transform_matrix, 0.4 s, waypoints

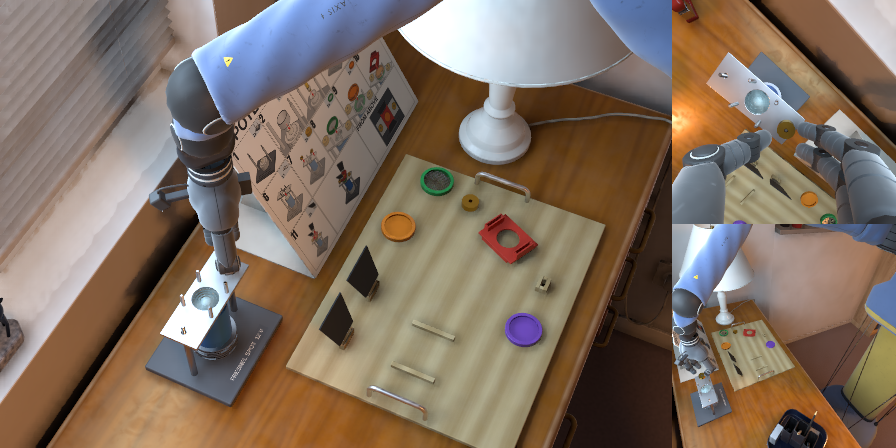R 910 -331 948, -1 0 -100, 58 -82 -1, 32, tips 0 -28 176, 15 27 178, -15 27 178. Base. Camera 406 408 2222, 24 -53 -81, -92 -39 -1
matrix: 0.817 0.576 -0.008 0.910 0.576 -0.817 0.002 -0.331 -0.005 -0.006 -1.000 0.948; gripper: 0.032; thumb: 0.000 -0.028 0.176; index: 0.015 0.027 0.178; middle: -0.015 0.027 0.178
base: 0.000 0.000 0.000

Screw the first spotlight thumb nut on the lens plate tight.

matrix: 0.747 0.665 -0.009 0.912 0.665 -0.747 0.002 -0.332 -0.005 -0.007 -1.000 0.947
